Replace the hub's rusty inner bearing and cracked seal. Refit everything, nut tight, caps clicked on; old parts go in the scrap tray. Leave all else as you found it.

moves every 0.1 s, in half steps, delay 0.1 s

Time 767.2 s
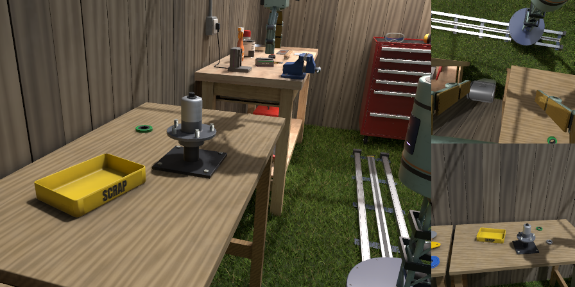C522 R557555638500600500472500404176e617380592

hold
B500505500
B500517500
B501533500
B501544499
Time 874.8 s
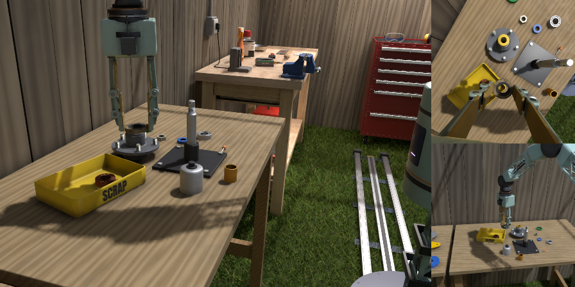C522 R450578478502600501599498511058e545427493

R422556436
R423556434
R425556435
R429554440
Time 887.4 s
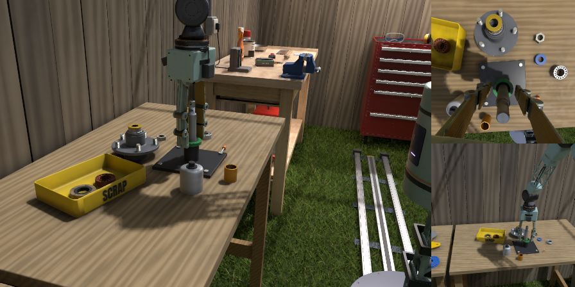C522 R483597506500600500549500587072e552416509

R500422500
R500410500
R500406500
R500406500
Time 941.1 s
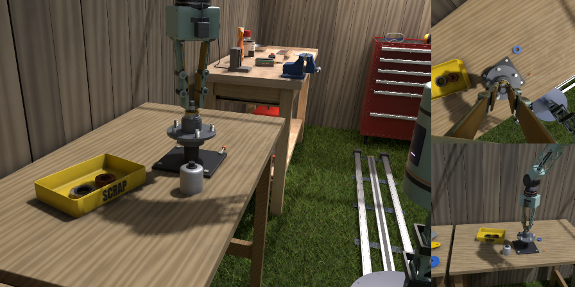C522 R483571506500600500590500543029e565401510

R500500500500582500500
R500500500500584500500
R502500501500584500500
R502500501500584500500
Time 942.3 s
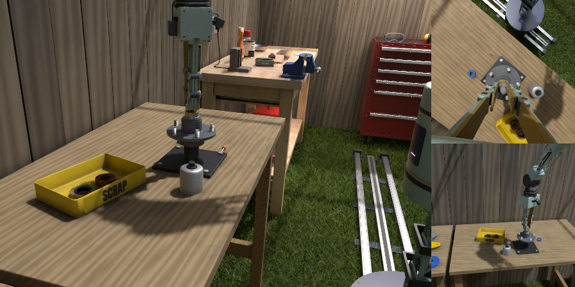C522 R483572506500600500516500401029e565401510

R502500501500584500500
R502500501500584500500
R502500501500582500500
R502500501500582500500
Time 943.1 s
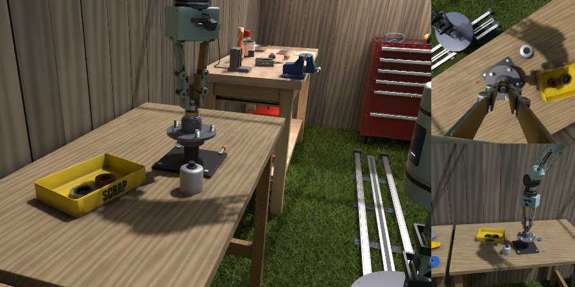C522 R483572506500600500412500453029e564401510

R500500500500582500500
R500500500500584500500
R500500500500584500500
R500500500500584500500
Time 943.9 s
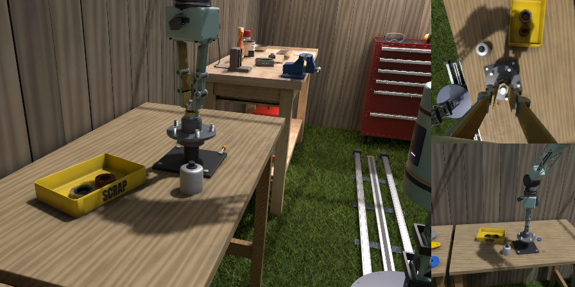C522 R483572506500600500426500568029e564401510

R500500500500548500500
R500500500500518500500
hold
hold
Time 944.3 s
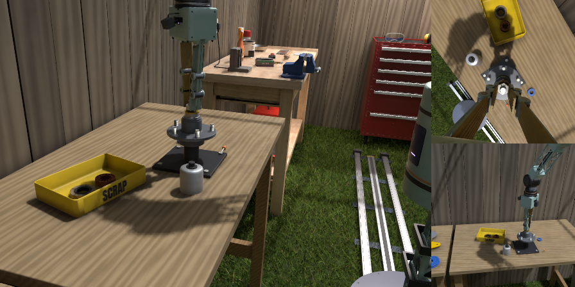C522 R483572506500600500450500586029e564401510

R500500500500500500512
hold
hold
hold
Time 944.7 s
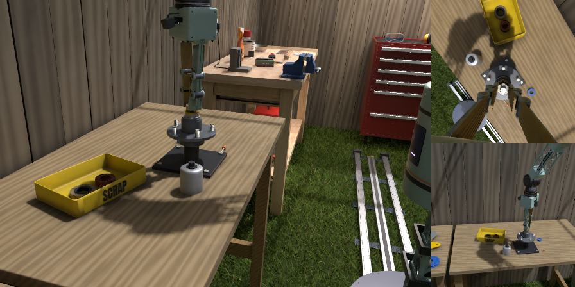C522 R483572506500600500450500587030e564401510

hold
hold
R500500500500494500500
R500500500500464500500
R500500500500434500500
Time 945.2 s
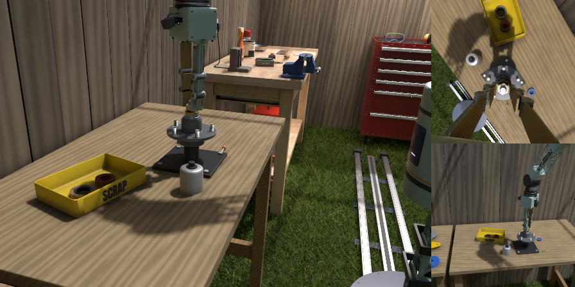C522 R483572506500600500449500586041e564401510

R500500500500420500500
R500500500500416500500
R500500500500416500500
R500500500500416500500
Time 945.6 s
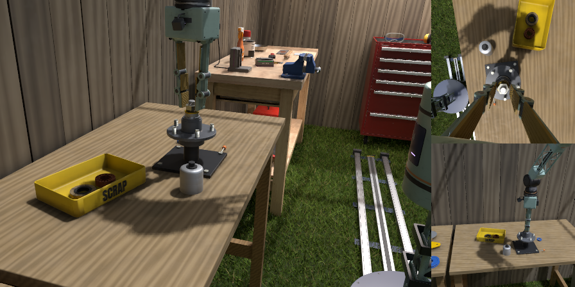C522 R483572506500600500412500547041e564401510

R500500500500418500500
R500500500500418500500
R500500500500416500500
R500500500500416500500
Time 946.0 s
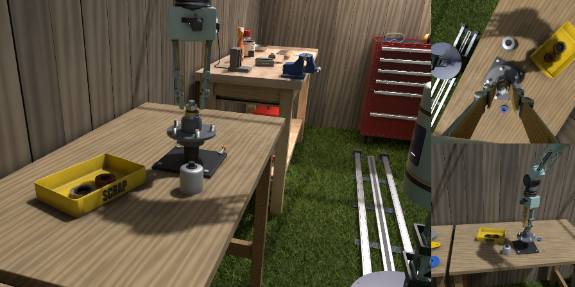C522 R483572506500600500401500487041e564401510

R500500500500418500500
R500500500500418500500
R500500500500416500500
R500500500500416500500
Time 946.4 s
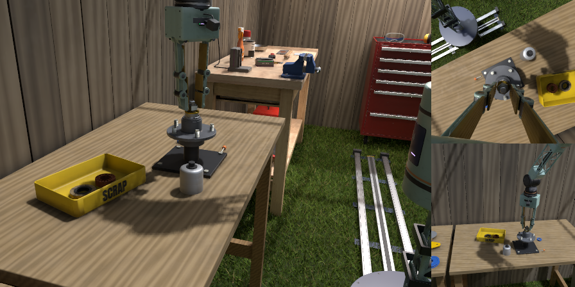C522 R483572506500600500427500432041e564401510

R500500500500418500500
R500500500500418500500
R500500500500416500500
R500500500500416500500
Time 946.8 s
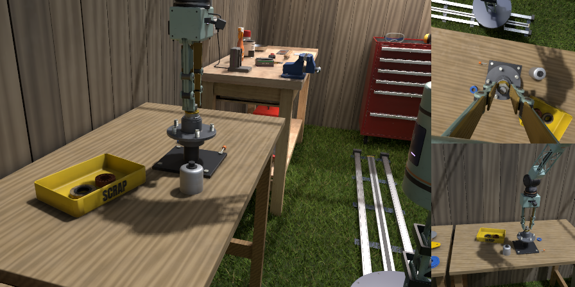C522 R483572506500600500480500402041e564401510

R500500500500418500500
R500500500500418500500
R500500500500418500500
R500500500500416500500
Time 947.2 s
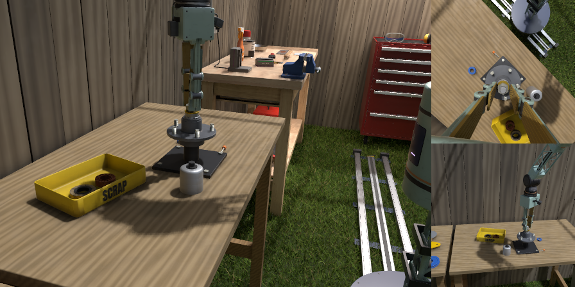C522 R483572506500600500541500409041e564401510

R500500500500416500500
R500500500500418500500
R500500500500418500500
R500500500500416500500
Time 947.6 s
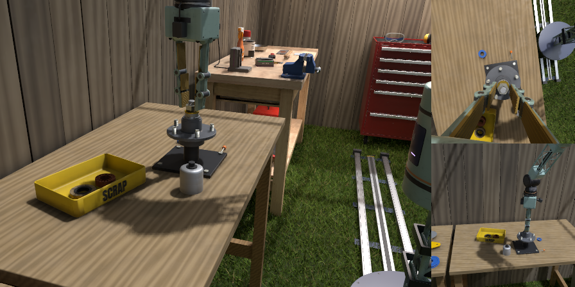C522 R483572506500600500586500449041e564401510

R500500500500416500500
R500500500500418500500
R500500500500418500500
R500500500500416500500
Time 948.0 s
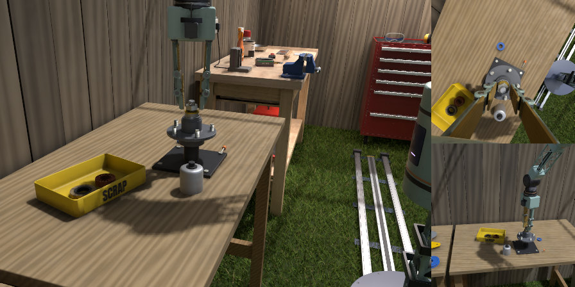C522 R483572506500600500600500509041e564401510

R500500500499416502500
R500500500499418502500
R502500501500418500500
R500500500500426500500
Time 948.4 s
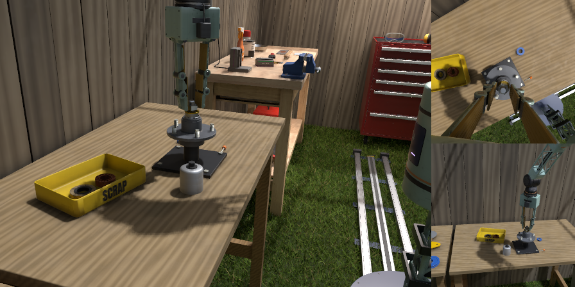C522 R483572506500600500581500559041e565401510

R500500500500458500500
R500500500500488500500
hold
hold
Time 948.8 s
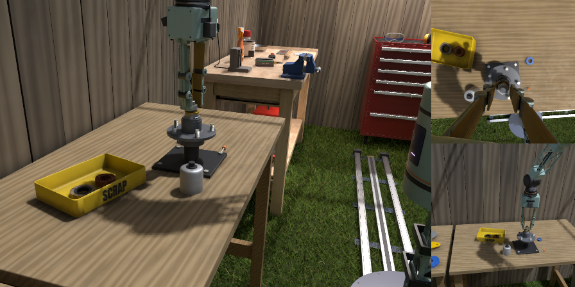C522 R484572506500600500549500587041e565401510

R500500500500500500460
hold
hold
hold
hold
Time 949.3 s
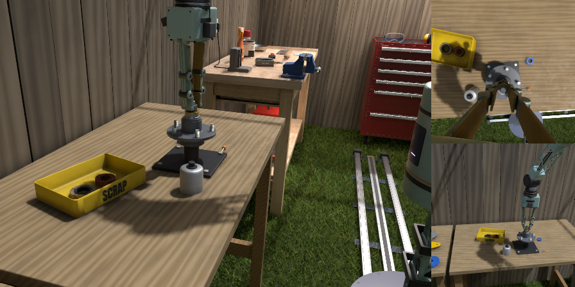C522 R483572506500600500549500587029e565401510

hold
R500500500500510500500
R500500500500542500500
R500500500500570500500
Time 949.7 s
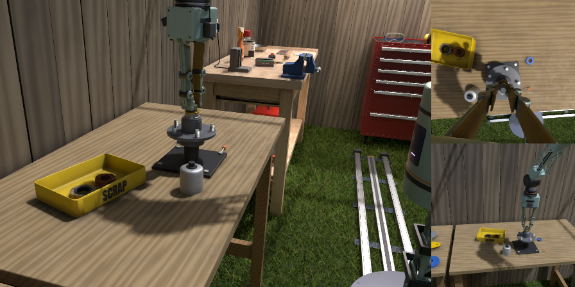C522 R483572506500600500552500586029e565401510

R500500500500582500500
R500500500500584500500
R500500500500584500500
R500500500500582500500
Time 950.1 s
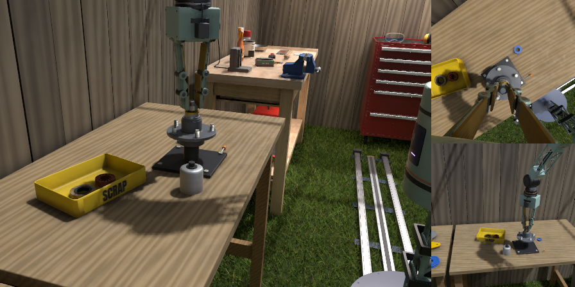C522 R483572506500600500586500551029e565401510

R500500500500582500500
R500500500500582500500
R500500500500584500500
R500500500500584500500
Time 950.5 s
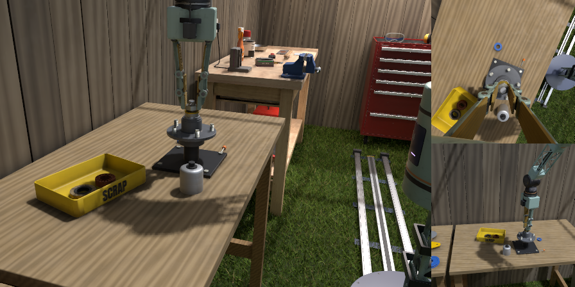C522 R483572506500600500599500485029e565401510

R500500500500584500500
R502500501500582500500
R502500501500582500500
R502500501500584500500
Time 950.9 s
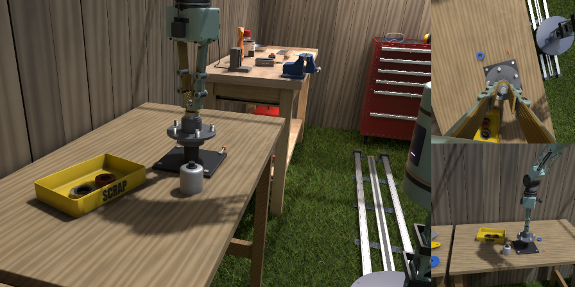C522 R483572506500600500572500430029e564401510

R500500500500584500500
R500500500500584500500
R502500501500582500500
R502500501500582500500
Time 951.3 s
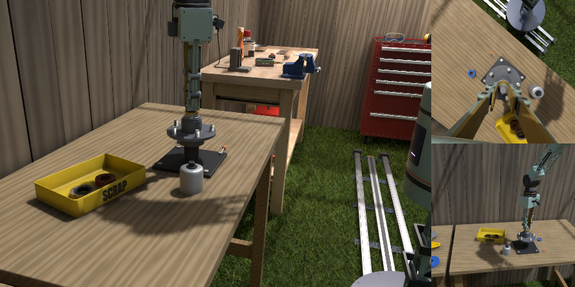C522 R483572506500600500517500402029e564401510

R502500501500584500500
R502500501500584500500
R502500501500584500500
R502500501500582500500
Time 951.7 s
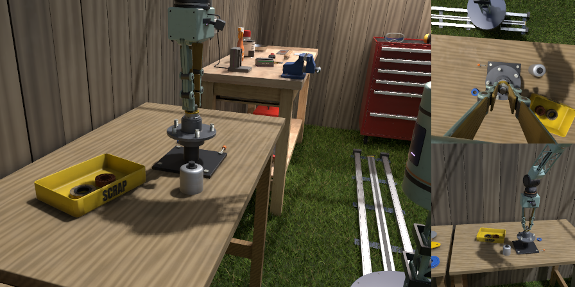C522 R483572506500600500457500410029e564402510

R502500501500582500500
R502500501500584500500
R500500500500584500500
R500500500500584500500
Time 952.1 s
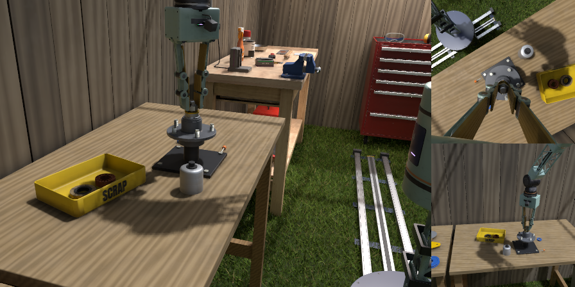C522 R483572506500600500413500451029e564402510

R500500500500582500500
R502500501500582500500
R502500501500584500500
R500500500500584500500
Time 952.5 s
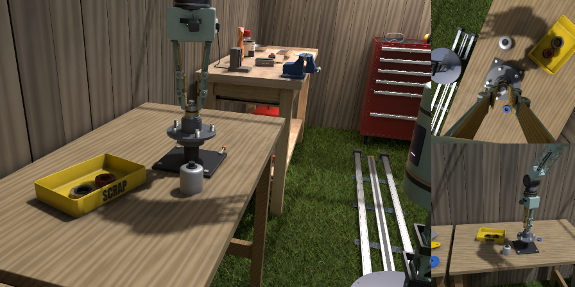C522 R483572506500600500401500511029e564402510

R500500500500584500500
R500500500500582500500
R500500500500582500500
R500500500500568500500
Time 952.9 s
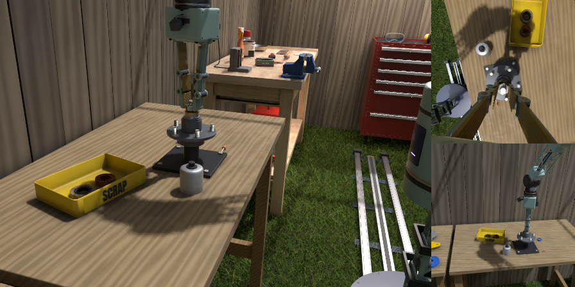C522 R483572506500600500425500567029e564402510

R500500500500536500500
hold
hold
R500500500500500500512
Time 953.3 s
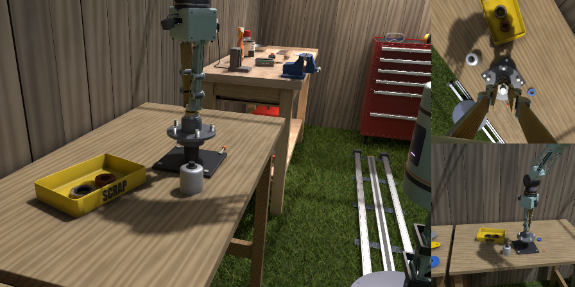C522 R483572506500600500450500586029e564402510

hold
hold
hold
hold
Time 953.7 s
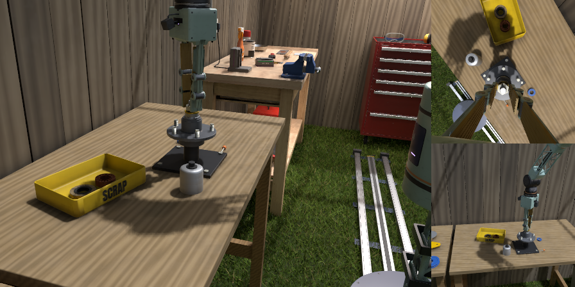C522 R483572506500600500450500586041e564402510

hold
R500500500500496500500
R500500500500468500500
R500500500500436500500
R500500500500420500500
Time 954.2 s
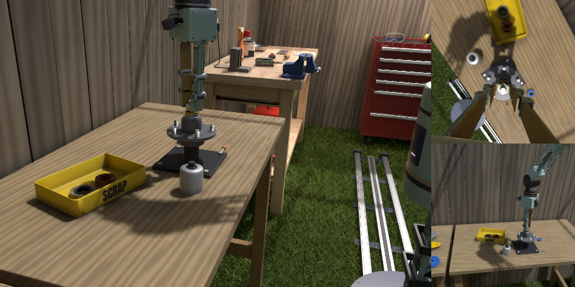C522 R483572506500600500442500582041e564402510

R500500500500416500500
R500500500500416500500
R500500500500418500500
R500500500500418500500
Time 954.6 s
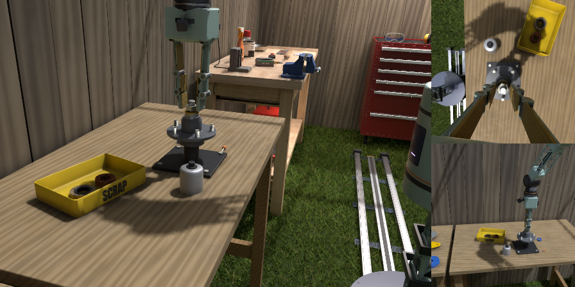C522 R483572506500600500406500534041e564402510

R500500500500416500500
R500500500500416500500
R500500500500418500500
R500500500500418500500
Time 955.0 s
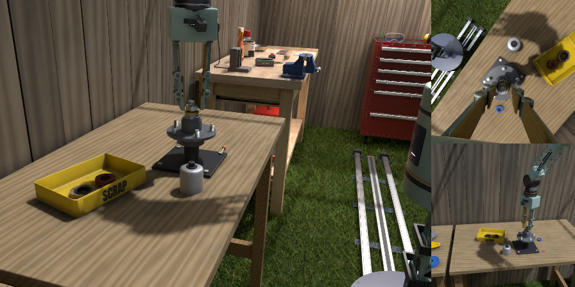C522 R483572506500600500404500473041e564402510

R500500500500418500500
R500500500500416500500
R500500500500416500500
R500500500500418500500
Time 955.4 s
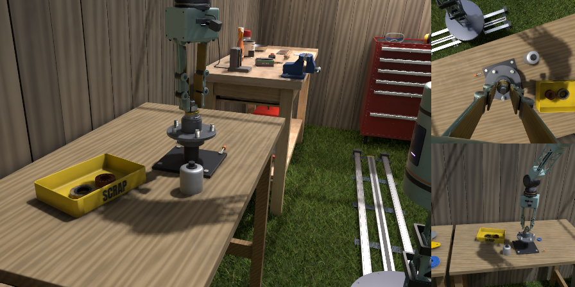C522 R483572506500600500437500422041e564402510

R500500500500418500500
R500500500500416500500
R500500500500416500500
R500500500500418500500
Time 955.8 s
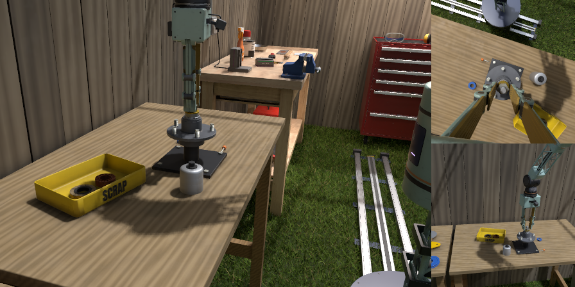C522 R483572506500600500494500400041e564402510

R500500500500418500500
R500500500500418500500
R500500500500416500500
R500500500500416500500
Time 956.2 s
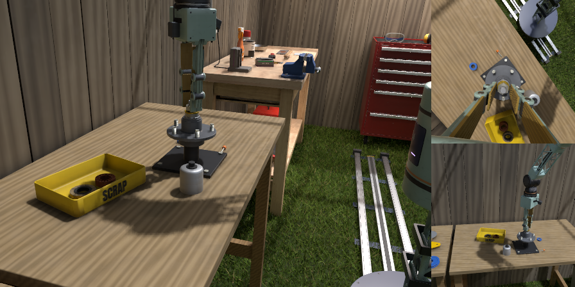C522 R483572506500600500546500411041e564402510

R500500500500418500500
R500500500500418500500
R500500500500416500500
R500500500500416500500
